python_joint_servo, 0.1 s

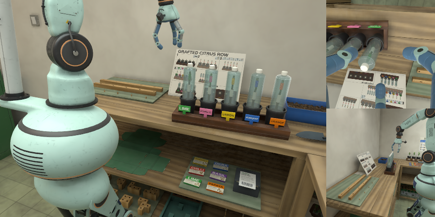R joints 33 -4 116 -2 54 -94, 323 -227 356, 9 -15 -98, 47 88 -9, 75, tips 0 -46 146, 39 22 147, -39 22 147. Torso joints 306. Base. Camera -596 -547 474, 86 33 -39, 36 -93 2
arm.servo_j([0.580, -0.068, 2.032, -0.032, 0.942, -1.640])
arm.gripper.move(0.075)
arm.move_thumb(0.000, -0.046, 0.146)
arm.move_index(0.039, 0.022, 0.147)
arm.move_middle(-0.039, 0.022, 0.147)
torso.move(0.306)
base.move(0.000, 0.000, 0.000)

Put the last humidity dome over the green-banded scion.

arm.servo_j([0.604, -0.099, 2.010, 0.008, 1.035, -1.684])
arm.move_thumb(0.000, -0.046, 0.147)
arm.move_index(0.040, 0.023, 0.147)
arm.move_middle(-0.040, 0.023, 0.147)
